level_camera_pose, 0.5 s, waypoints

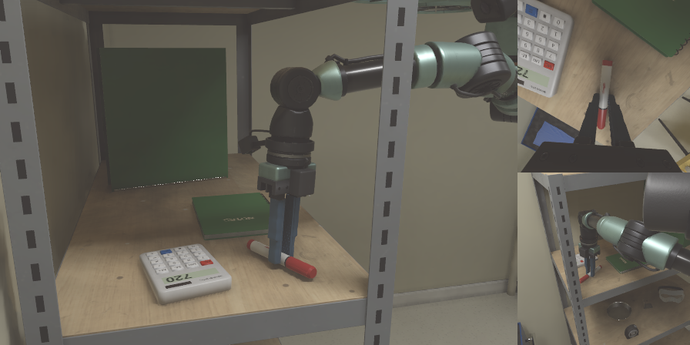R 34 294 634, -6 100 -6, 75 8 66, 15. Camera 315, 0 26 97, 100 0 0
R508574408494600494575508566015

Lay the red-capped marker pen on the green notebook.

R497566439492600496590509542000
